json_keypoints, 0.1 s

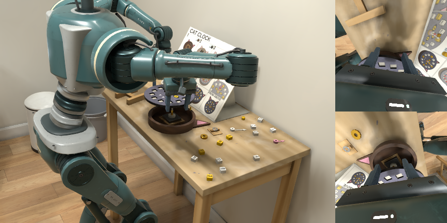R 317 -96 877, 5 17 -98, -96 29 0, 61. L 378 107 876, -7 -17 -98, 96 -29 -2, 60. Base. Camera -382 -1105 1519, 48 74 -47, 85 -53 4
{"right": {"points": [310.9, -117.0, 995.3, 355.8, -108.0, 877.3, 278.7, -84.6, 877.3]}, "left": {"points": [386.6, 127.2, 994.0, 416.9, 95.5, 875.3, 340.0, 118.7, 876.6]}, "base": [0.0, 0.0, 0.000]}

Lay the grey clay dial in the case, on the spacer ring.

{"right": {"points": [304.7, -139.5, 996.5, 350.4, -126.7, 879.3, 273.8, -103.8, 879.2]}, "left": {"points": [375.9, 97.3, 996.3, 405.7, 62.1, 878.5, 329.3, 85.6, 879.3]}}
